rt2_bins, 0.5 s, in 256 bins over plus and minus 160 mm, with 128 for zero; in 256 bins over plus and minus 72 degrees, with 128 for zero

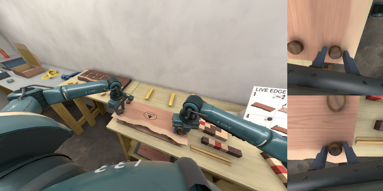R 421 -52 92, 0 -1 -100, 23 -97 1, 42. L 423 320 94, 0 1 -100, -99 10 0, 42. Base. Camera 107 32 576, 70 28 -66, 38 -93 0

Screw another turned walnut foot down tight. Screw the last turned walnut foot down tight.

0 128 128 128 128 128 228 157 128 128 128 128 127 228 157 128 128 128
